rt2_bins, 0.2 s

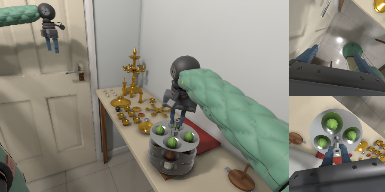R 622 -295 205, 15 8 -99, -43 90 0, 22. L 512 558 358, 0 0 -100, 0 -100 0, 110. Base. Camera 161 -530 521, 69 60 -40, 68 -73 6

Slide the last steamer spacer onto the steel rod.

0 128 128 126 128 128 128 254 128 128 128 128 128 128 0 128 128 128
